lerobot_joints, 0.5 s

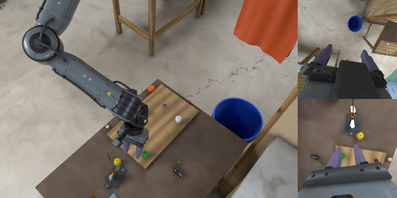R joints 22 64 -48 90 -60 -40 -10, 403 -495 88, 13 -26 -96, -95 -31 -5, 40. L joints 139 -10 129 78 74 52 -149, 541 374 591, 0 0 -100, 0 -100 0, 94. Torso joints 646. Base. Camera 710 -742 1040, -37 40 -84, 74 68 0
{"right_j1.pos": 21.9, "right_j2.pos": 63.7, "right_j3.pos": -48.4, "right_j4.pos": 89.9, "right_j5.pos": -59.6, "right_j6.pos": -40.0, "right_j7.pos": -10.4, "right_grip.pos": 43, "left_j1.pos": 138.6, "left_j2.pos": -9.5, "left_j3.pos": 129.3, "left_j4.pos": 78.1, "left_j5.pos": 74.4, "left_j6.pos": 52.3, "left_j7.pos": -148.7, "left_grip.pos": 100, "t1.pos": 646.5, "forward.pos": 0.0, "left.pos": 0.0, "turn_left.pos": 0.0}

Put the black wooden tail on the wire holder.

{"right_j1.pos": 27.0, "right_j2.pos": 52.0, "right_j3.pos": -37.9, "right_j4.pos": 73.5, "right_j5.pos": -72.1, "right_j6.pos": -31.1, "right_j7.pos": 21.8, "right_grip.pos": 43, "left_j1.pos": 138.6, "left_j2.pos": -9.4, "left_j3.pos": 129.4, "left_j4.pos": 78.1, "left_j5.pos": 74.4, "left_j6.pos": 52.3, "left_j7.pos": -148.6, "left_grip.pos": 100, "t1.pos": 646.5, "forward.pos": 0.0, "left.pos": 0.2, "turn_left.pos": 0.0}
